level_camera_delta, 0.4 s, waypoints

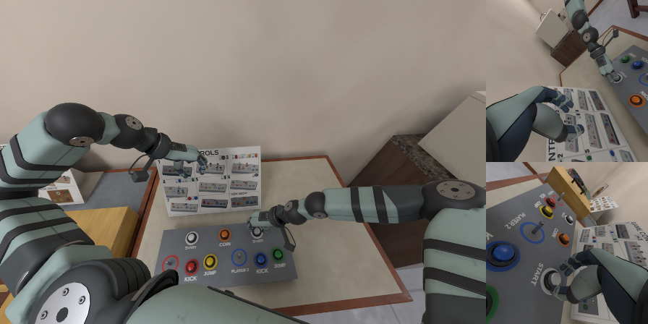R 56 626 206, 0 100 0, -97 0 23, 29, tips 13 18 105, 20 59 105, 5 59 106, -8 36 48. L -148 387 291, 0 100 0, -91 0 -41, 34, tips 13 -16 105, 20 -62 106, 5 -62 106, -8 -34 55. Base. Head 16 49. Camera 1519, 0 76 65, 100 0 0

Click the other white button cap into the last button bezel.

R521508495500500500506t500498500i500503500m500504500r500498506 L500500500500500500499t500500500i500499500m500500500r500500500 B500500500 E499500
